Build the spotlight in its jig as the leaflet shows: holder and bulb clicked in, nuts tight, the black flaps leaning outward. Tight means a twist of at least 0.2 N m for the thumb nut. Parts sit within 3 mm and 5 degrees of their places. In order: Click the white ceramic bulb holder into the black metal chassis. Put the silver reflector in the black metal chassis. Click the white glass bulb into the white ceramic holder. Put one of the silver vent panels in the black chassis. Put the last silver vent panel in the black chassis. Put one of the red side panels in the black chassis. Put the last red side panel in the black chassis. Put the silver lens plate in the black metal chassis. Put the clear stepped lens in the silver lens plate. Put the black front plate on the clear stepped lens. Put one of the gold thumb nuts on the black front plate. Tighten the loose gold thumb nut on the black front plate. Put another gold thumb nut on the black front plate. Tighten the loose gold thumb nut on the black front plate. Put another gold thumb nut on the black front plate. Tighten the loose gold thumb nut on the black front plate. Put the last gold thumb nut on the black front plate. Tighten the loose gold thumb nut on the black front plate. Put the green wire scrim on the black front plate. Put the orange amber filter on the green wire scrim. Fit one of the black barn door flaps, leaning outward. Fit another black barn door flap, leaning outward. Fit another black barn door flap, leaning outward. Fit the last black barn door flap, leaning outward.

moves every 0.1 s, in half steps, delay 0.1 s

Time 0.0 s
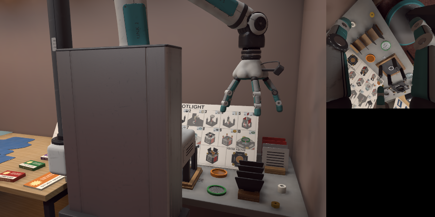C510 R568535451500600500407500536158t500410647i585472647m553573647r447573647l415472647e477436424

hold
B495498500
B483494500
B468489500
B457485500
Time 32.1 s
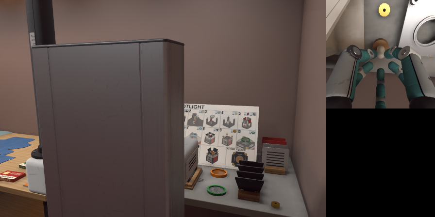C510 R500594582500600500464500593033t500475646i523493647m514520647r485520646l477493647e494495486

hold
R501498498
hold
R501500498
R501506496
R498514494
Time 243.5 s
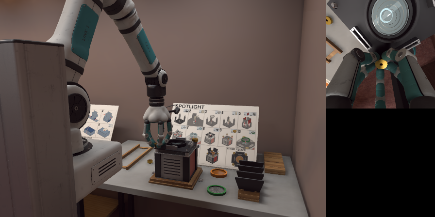C510 R493576491500600500466500406024t500483646i517493646m512518646r486517646l482495647e455443428

R501498498500458500500t500497499i503499499m502502499r499502499l498499499
R501498498500426500500t500497500l498499499
R499498496500402500500t500498500
R499498496500394500500m500500501l499500500
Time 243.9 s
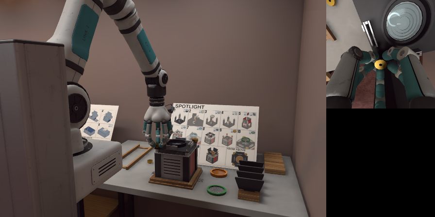C510 R493576491500600500516500401029t500480645i520493645m513520645r485519645l480493646e455443428

R499498496500394500500m499499500
R501500498500396500500t500499500m499499500r501499500l499500500
R501500498500396500500l499500500
R501498498500394500500
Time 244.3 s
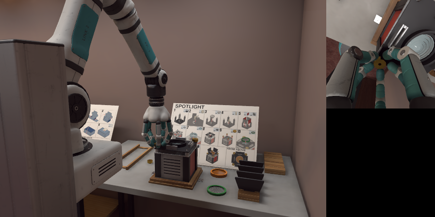C510 R493576491500600500574500433029t500479645i520492645m513519646r486519645l479493646e455443428

R499498496500394500500
R499498496500396500500
R501498498500396500500
R501498498500394500500t500499501i501500501m500500501r500500501
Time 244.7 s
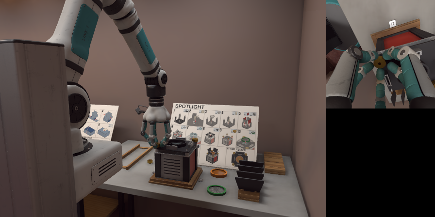C510 R493576491501600500600499504029t500479645i520492645m513519646r486518645l478493646e455443428

R501498498500394500500
R499498496500396500500
R499498498500396500500
R501498498500394500500
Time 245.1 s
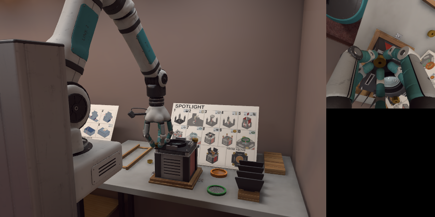C510 R493576490500600500568499573030t500477646i521492646m513519647r486518646l478493646e455442428

R501498498498394501500t500499500i501500500m501500500l500500501
R501498498500394500500
R499498498500394500500r500501500
R499498496500396500500
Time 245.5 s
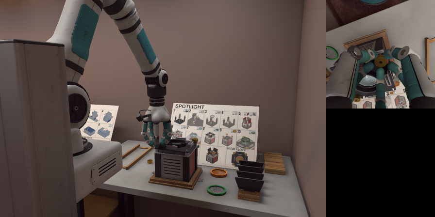C510 R493576490500600500487500599031t500477646i522492646m514519647r486518646l478493647e455443428

R499500496500396500500l499500500
R501500496500396500500
R501498498500394500500
R499498498500394500500
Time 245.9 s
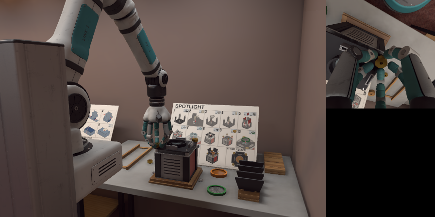C510 R493576490499600500428500569031t500477646i522492646m514519647r486519646l477493647e455443428

R499498498500394500500
R499498498500396500500
R499498498500396500500
R501498496500394500500
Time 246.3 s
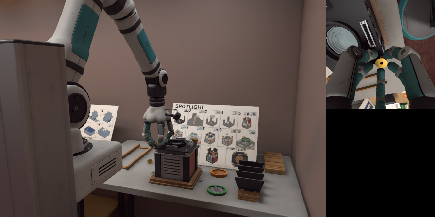C510 R493576490500600499401499489031t500477646i522492646m514519647r486519646l477493647e455443428

R501498496502394499500
R499498496502396499500
R499498498500422500500
R501498498500464500500
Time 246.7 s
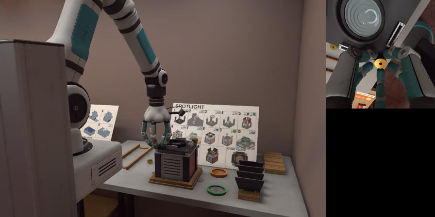C510 R493576490500600500428500430031t500477646i522492646m514519647r486519646l477493647e455442428

R501498498
R499498498500500500500
R499498498i501500500l501500500
Rt500503500i498501500m498497500r502497500l504501500
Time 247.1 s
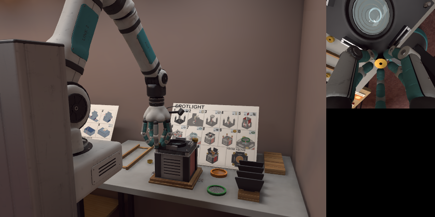C510 R493576490500600499435500424031t500477646i522492646m514519647r486519646l477493647e455443428

Rt500504500i497502500m497496500r503496500l505501500
R501498498500502500500m497496500l505501500
R501498498500504500500t500504501i496501501m497495500r503496500l506502500
R501498498500512500500t500504501i496501501m500499500r500500499l501500500
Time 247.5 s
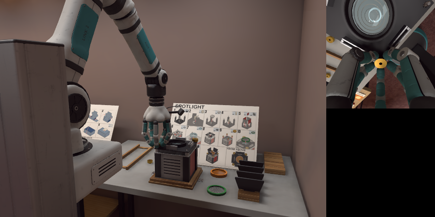C510 R493576490500600499434499425024t500481647i520494646m512516648r488517647l481494648e455443428

R499500498502520499500t500505500i496501500m500500499r500500499
R501500498502546499500t500500499
R499500498500578500500t500509495i488504494m490487493r508488494l515505493
R499500498500598500500t500517490i478507486m484478485r515479486l525508485
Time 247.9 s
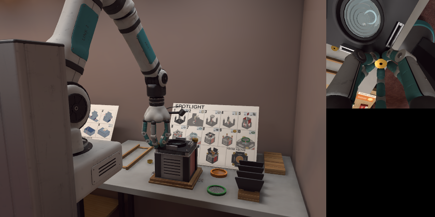C510 R493576490500600500412500452022t500483647i517494647m512516647r489517646l482494647e455443428

R499498498500604500500t500522487i472510479m480474479r518474480l530510479
R499498498500606500500
R499498498500606500500t500521487i473511480r515475481l528511480
R499498498502606499500i474512480
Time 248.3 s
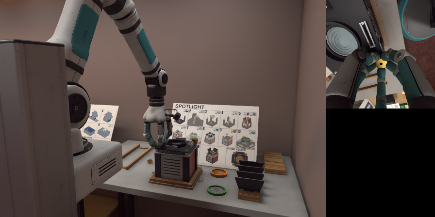C510 R493576490500600499402500518019t500484646i516493646m512514647r491516646l484494647e455443428

R499498498502606499500r515474481
R500498500500604500500
R500498500500604500500
R500498500502606499500
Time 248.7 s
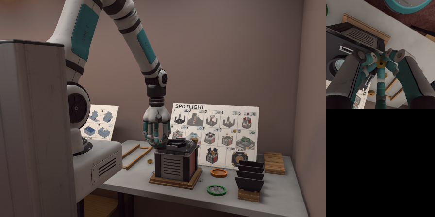C510 R493576490500600499442500581019t500484646i516494646m511515647r490516646l484494647e455443428

R502498499502606499500
R502498501500606500500
R502498501500606500500
R502498501502604499500
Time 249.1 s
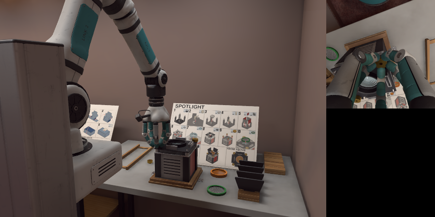C510 R492576490500600499516501599019t500484646i516494646m511515647r490516646l484494647e455443428

R502498501502604499500i474513480r515474481l527512480
R502498501502606499500
R504498501502606499500
R504498499502606499500
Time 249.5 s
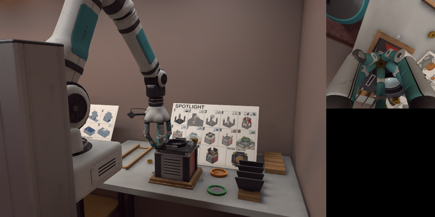C510 R492576490500600500581500559019t500484646i516494646m511515647r490515646l484494647e455442428

R504498499500606500500
R504498499500604500500
R504498499502604499500
R504498499502606499500i474513480r515474480l527514480
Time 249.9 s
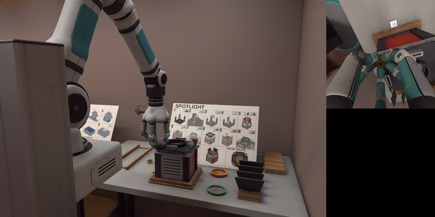C510 R492576490500600500599500486019t500484646i516494646m511515647r489515646l484494647e455443428

R505498497500606500500
R505498497500606500500
R503498497502606499500
R503498497502606499500
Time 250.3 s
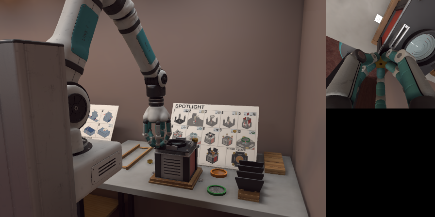C510 R492576490500600499560500420019t500484646i516495646m510515647r489515646l484494647e455443428

R503498497500604500500
R501498498500604500500
R501498498500604500500
R501498496500576500500
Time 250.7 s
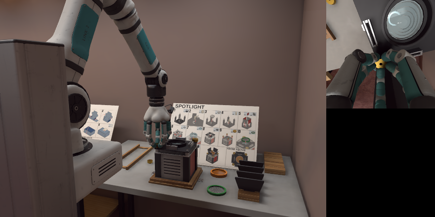C510 R493577490500600500487500401019t500484646i516495646m510515647r489515646l484494647e455443428

hold
hold
R499498498499500498500i475513480m483474479l527515479
hold
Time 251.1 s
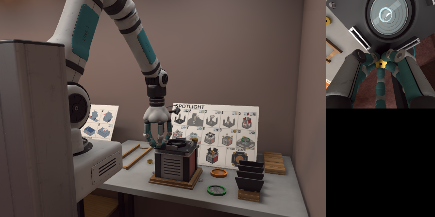C510 R493577490500600499464499407019t500484646i516495646m510515647r489515646l484494647e455443428

R501498498502500499500
hold
hold
Rt500518489i477510483m484476482r514476482l525512482
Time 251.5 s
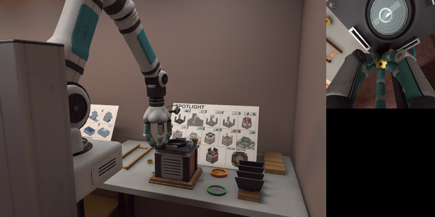C510 R493577490500600500464500407019t500484646i516495646m511515647r489516646l484495647e455443428

Rt500509495i489506493m492488493r507488493l512507493
R499498498500496500500t500499500i500501500m500499500r500499500l500501500
R499498498500494500500i501500500m500501500r500501500l499500500
R499498498500486500500
R499500496500472500500t500500499i500500499m500500499r500500499l500500499
R499500496500442500500t500499499i501500499m501500499r499501499l499500499
